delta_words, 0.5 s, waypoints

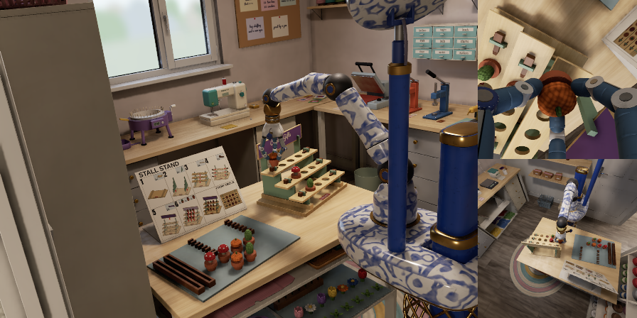R 82 618 1751, -5 100 3, -74 -6 67, 34, tips 0 -26 146, 21 12 146, -22 12 146. Base. Camera 1661, -3 33 94, 99 10 0

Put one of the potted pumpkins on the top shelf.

R right 47 down 23 away 89 tipaway 1 ccw 1 tipleft 1 close 15t500510496i486493493m513493494
